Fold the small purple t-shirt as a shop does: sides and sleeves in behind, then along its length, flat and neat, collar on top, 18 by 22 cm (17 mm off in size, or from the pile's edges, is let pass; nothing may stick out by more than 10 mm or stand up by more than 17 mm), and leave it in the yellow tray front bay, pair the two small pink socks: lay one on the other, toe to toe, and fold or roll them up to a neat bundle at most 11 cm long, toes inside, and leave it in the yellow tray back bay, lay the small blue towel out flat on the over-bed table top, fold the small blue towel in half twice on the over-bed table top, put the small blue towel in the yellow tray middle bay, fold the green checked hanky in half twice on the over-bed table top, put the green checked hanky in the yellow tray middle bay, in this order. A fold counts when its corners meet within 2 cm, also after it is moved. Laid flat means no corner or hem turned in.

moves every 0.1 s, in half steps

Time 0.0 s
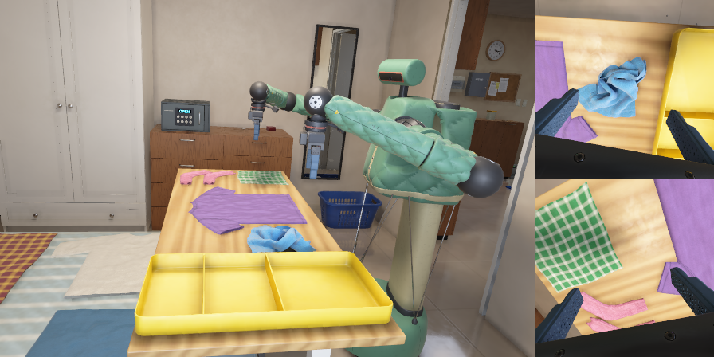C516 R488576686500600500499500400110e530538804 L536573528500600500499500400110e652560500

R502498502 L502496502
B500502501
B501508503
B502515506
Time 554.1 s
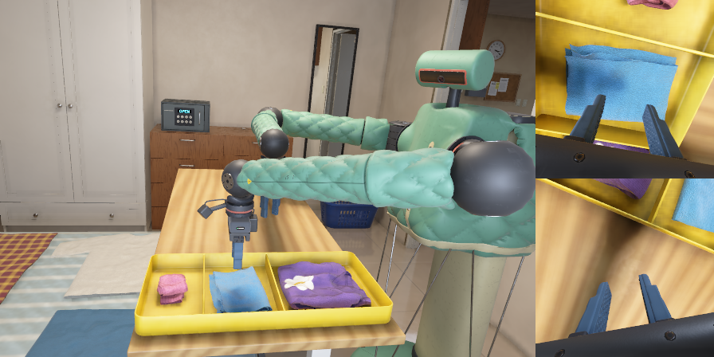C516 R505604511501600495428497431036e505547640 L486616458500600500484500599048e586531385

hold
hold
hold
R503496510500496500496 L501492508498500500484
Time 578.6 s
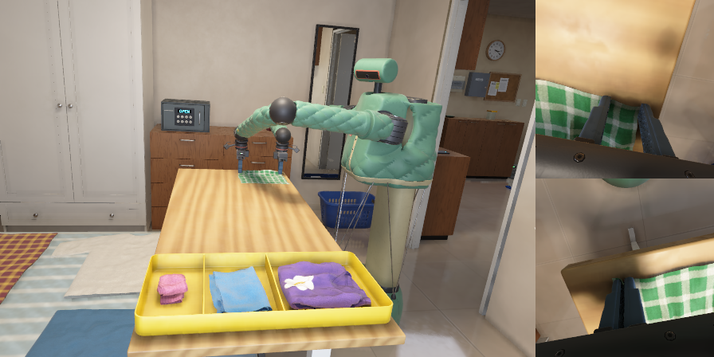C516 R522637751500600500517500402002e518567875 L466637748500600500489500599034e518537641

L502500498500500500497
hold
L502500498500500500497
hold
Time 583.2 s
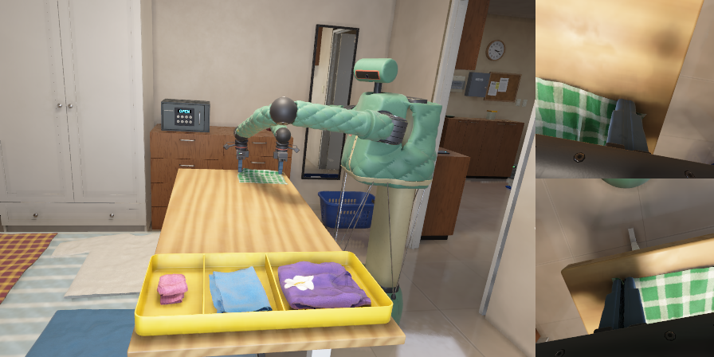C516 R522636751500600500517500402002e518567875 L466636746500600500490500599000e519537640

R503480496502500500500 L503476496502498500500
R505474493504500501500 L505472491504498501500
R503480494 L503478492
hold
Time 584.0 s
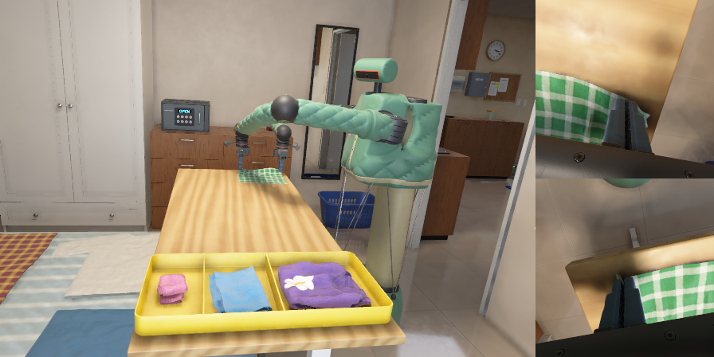C516 R523632750500600502517502402002e516565874 L466632746500600501487499599014e520534637

L510486519498496500540
L508484519498496500527
L505488511
L504494503500498500500
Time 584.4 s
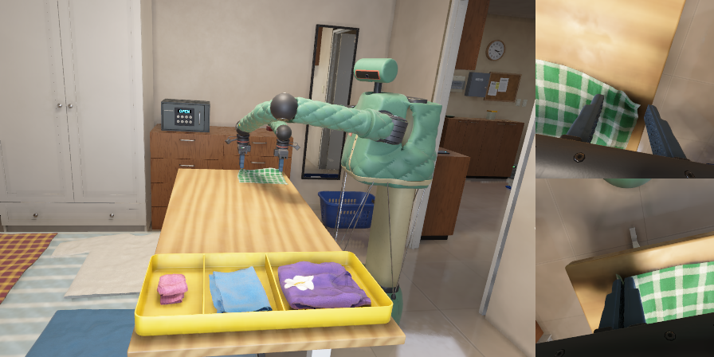C516 R523632750499600501517502402002e516565874 L468630749500600500485500599052e519533641

hold
hold
L500496500500500500460
L500498502500500500460
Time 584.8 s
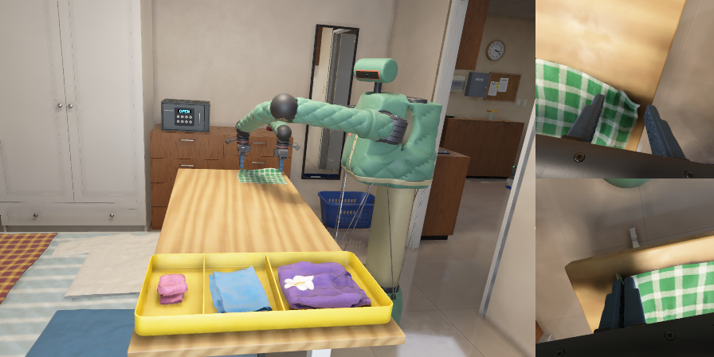C516 R523632750499600502517502402002e516565874 L467630749500600500485500599040e519533641

L500498504500500500460
L499498506500500500471
L497500510
L498502512
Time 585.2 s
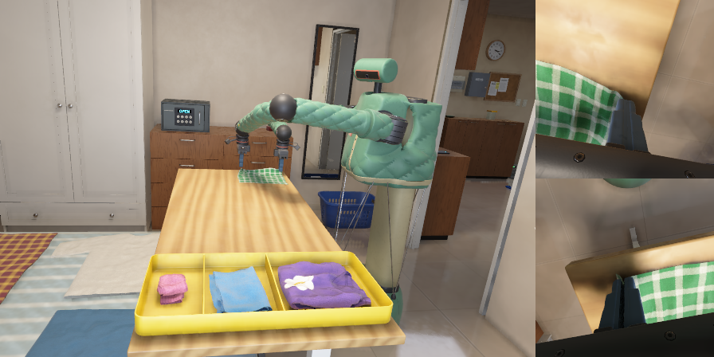C516 R523632750499600502517502402002e516565874 L467630751500600500485500599000e518533643

L497500510
L499498508
L500498504
hold
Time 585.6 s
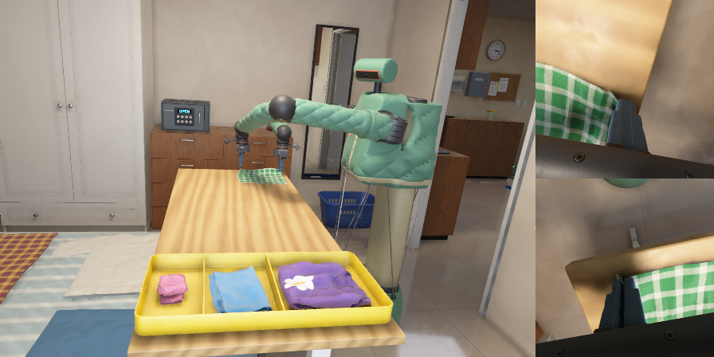C516 R523632750499600502517502402002e516565874 L466631753500600500485500599000e518534645

L502498500
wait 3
L502502498e497508508
L500508498
L498510498
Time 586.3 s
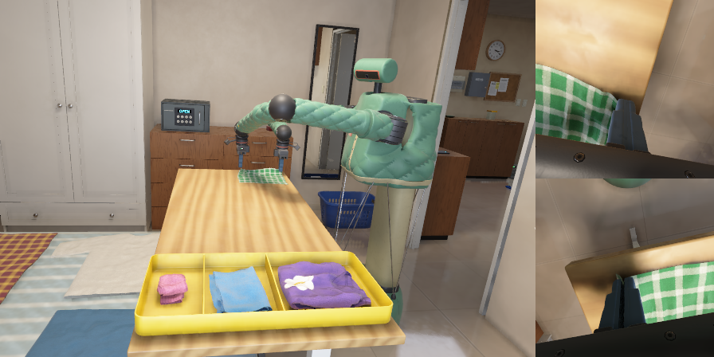C516 R523633750499600502517502402002e516565874 L466632753500600500485500599000e517534645

L496510499
L494510497
L494512497
L496510499
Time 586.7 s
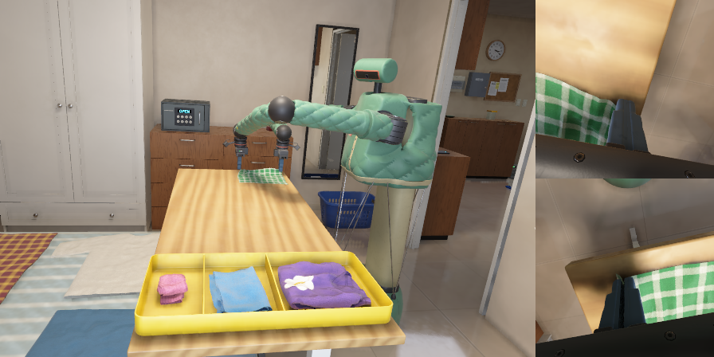C516 R523632750499600502517502402002e516565874 L464635753500600500484500599000e517537646

L496508499
L496504499
L498502496
L498500496
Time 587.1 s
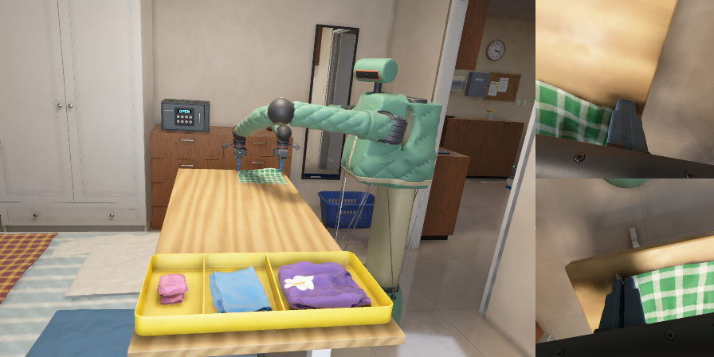C516 R523632750499600501517502402002e516565874 L463637753500600500485500599000e517538646

L498500498
L498500498
L498498498
L498498498
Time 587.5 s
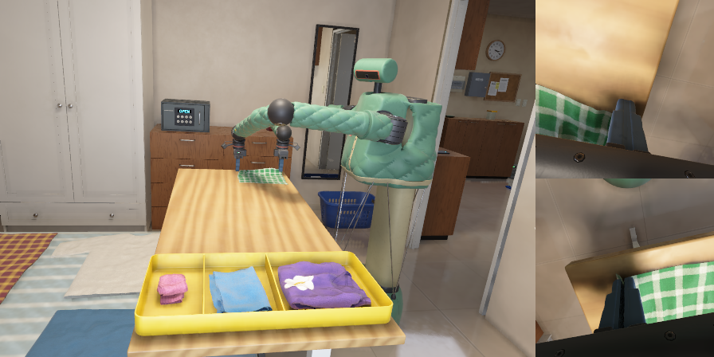C516 R523632750499600502517502402002e516565874 L462637753500600500485500599000e517539647

L498498498
hold
hold
hold
L502494498500500500540
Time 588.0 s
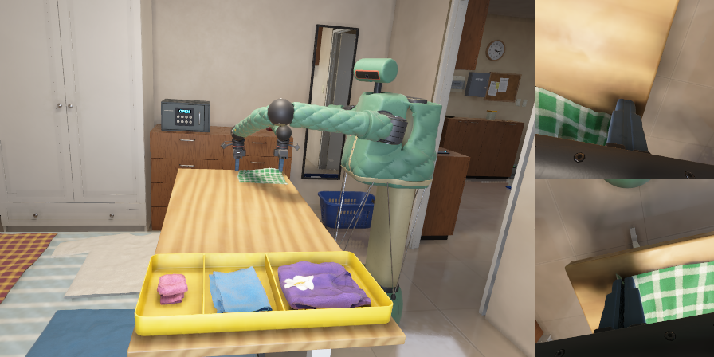C516 R523633750499600502517502402002e516565874 L461637753500600500485500599000e517539647

L502492498500500500540
L504486500500500502540
L506482497500500502540e499496506
L507476495500500500523
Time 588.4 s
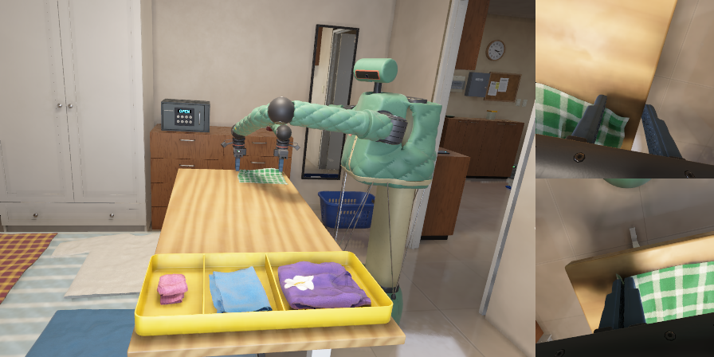C516 R523632750499600502517502402002e516565874 L462635752500600500485500599050e517537646

L513476490
L519482488
L522488485
L520492485
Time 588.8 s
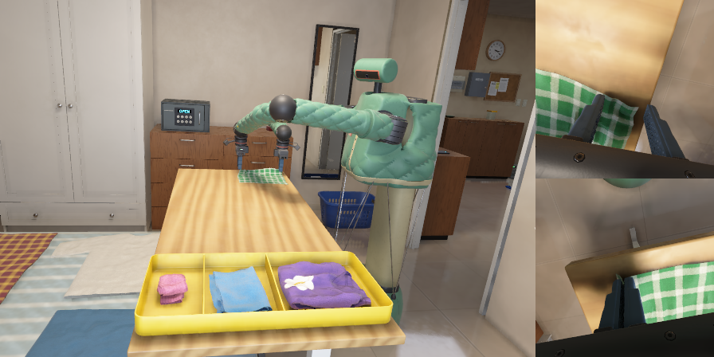C516 R523633750499600502517502402002e516565874 L465632750500600500485500599050e518534643

L517496488
L513496492
L507496495
hold
L504498498
hold
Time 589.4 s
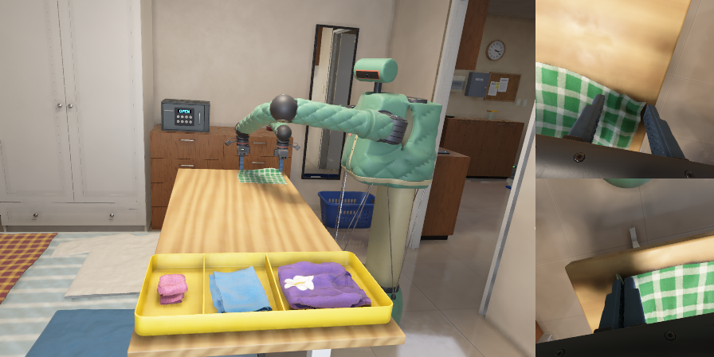C516 R523633750499600501517502402002e516565874 L467632749500600500485500599050e519534641

hold
L508500501500504500490
L513506504500508500500
L513510504500510500500
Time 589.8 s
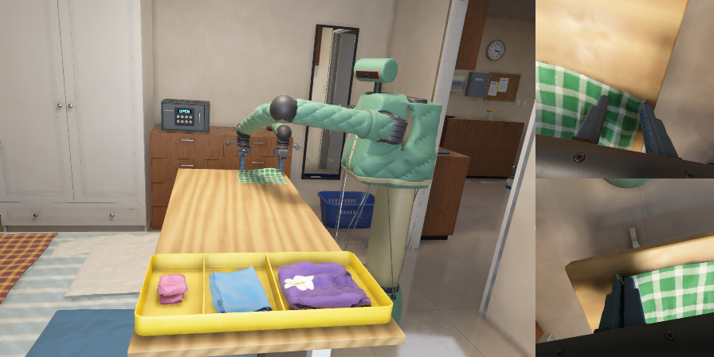C516 R523632750499600502517502402002e516565874 L469633749500600500488500599040e519534641

L510510503500508500500
L508510501500504500500e495512511
L506510499
L502506498
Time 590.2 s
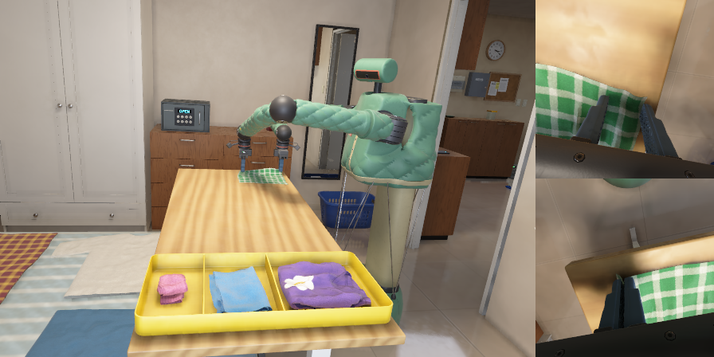C516 R523633750499600502517502402002e516565874 L470636750500600500491500600040e518535642

L502504498
L502502500
L504502500
L502502500
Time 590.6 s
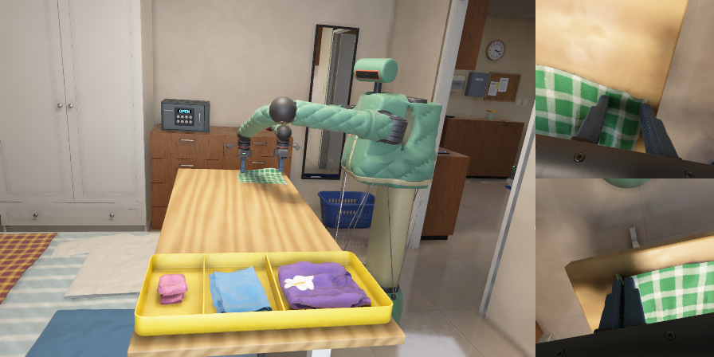C516 R523632750499600502517502402002e516565874 L470637750500600500491500600040e518536642

L502502498
hold
hold
L502500498500500500497
hold
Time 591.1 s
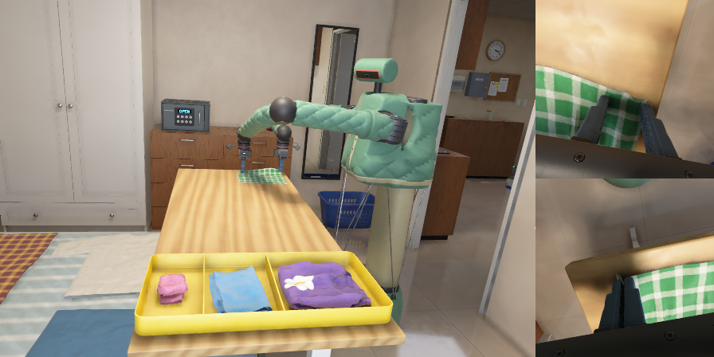C516 R523633750499600502517502402002e516565874 L469637750500600500491500600037e518536642

L504500498500500500497
hold
L504500498500500500497
hold
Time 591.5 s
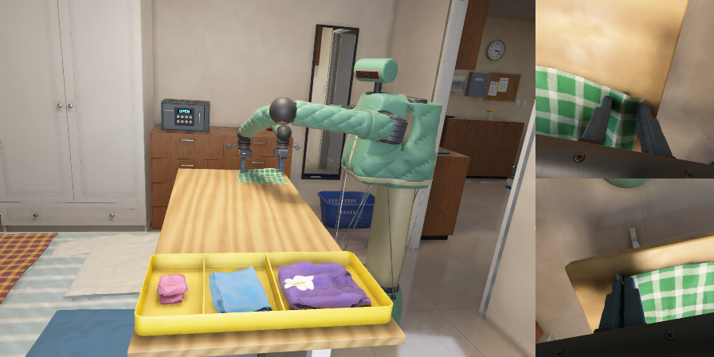C516 R523633750499600502517502402002e516565874 L470637750500600500491500600032e518536641

L502500498500500500497
hold
L502500498500500500497
hold
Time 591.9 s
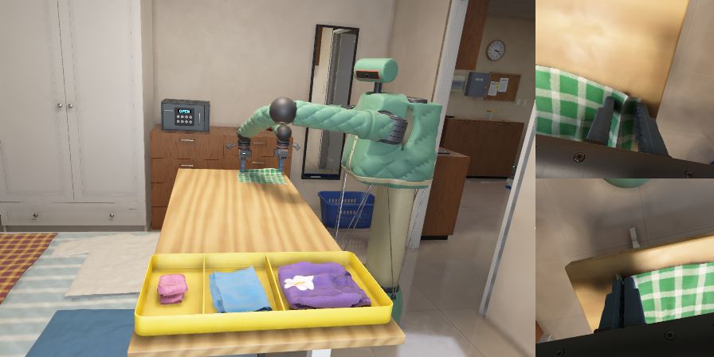C516 R523632750499600502517502402002e516565874 L470637750500600500491500600026e518537641

L502500498500500500497
hold
L502500498500500502497
hold
